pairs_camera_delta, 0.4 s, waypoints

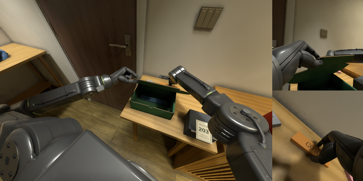R 237 -31 693, 0 68 74, 40 -67 62, 16, tips 12 19 105, 12 58 105, 5 37 58, -8 34 52, -17 33 47. L 4 -50 439, 91 31 27, -30 95 -8, 0, tips 13 -33 104, 14 -45 106, 5 -38 53, -9 -36 47, -18 -35 43. Base. Camera 508, 0 -68 -73

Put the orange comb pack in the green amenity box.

R: position x=+60 y=+0 z=-57 rotation rx=+1.6 ry=+0.6 rz=-0.5 grip=-15 thumb thumb_x=+1 thumb_y=+12 thumb_z=-3 index index_x=+1 index_y=-10 index_z=-3 middle middle_x=+0 middle_y=+0 middle_z=-4 ring ring_x=+0 ring_y=+0 ring_z=-3 little little_x=+0 little_y=+0 little_z=-2 | L: position x=+0 y=+0 z=+1 rotation rx=-0.1 ry=-0.1 rz=+0.1 grip=+1 thumb thumb_x=-2 thumb_y=-8 thumb_z=-3 index index_x=+1 index_y=+9 index_z=-4 middle middle_x=+0 middle_y=+0 middle_z=+0 ring ring_x=+0 ring_y=+1 ring_z=+0 little little_x=+1 little_y=+1 little_z=+0 | base forward=+0 left=+0 turn_left=+0.0
